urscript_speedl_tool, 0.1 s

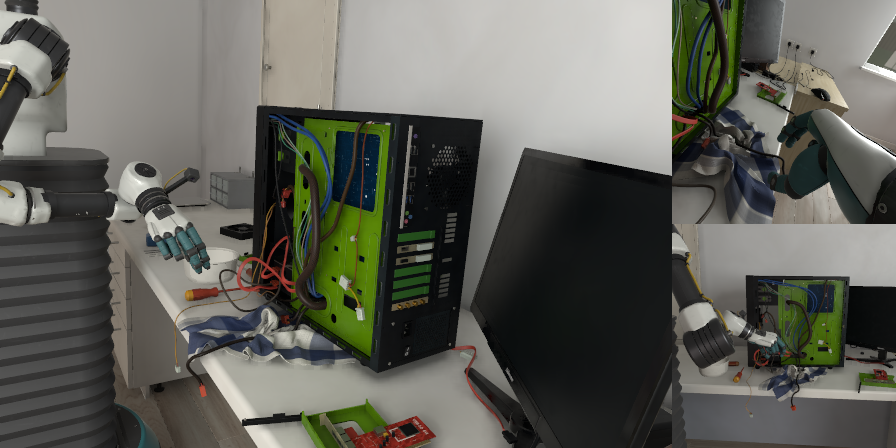R -254 307 955, 45 89 -4, 44 -26 -86, 44, tips 15 17 124, 24 76 125, 6 76 125, -10 40 66, -21 39 60. Camera 1188, 1 21 98, 100 -6 0

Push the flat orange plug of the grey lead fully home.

speedl(in_tool([0.032, 0.023, -0.073, 0.00, 0.00, 0.00]), a=5)
rq_move(138)
set_thumb([0.000, 0.000, 0.000])
set_index([0.000, 0.000, 0.000])
set_middle([0.000, 0.000, 0.000])
set_ring([0.000, 0.000, 0.000])
set_little([0.000, 0.000, 0.000])
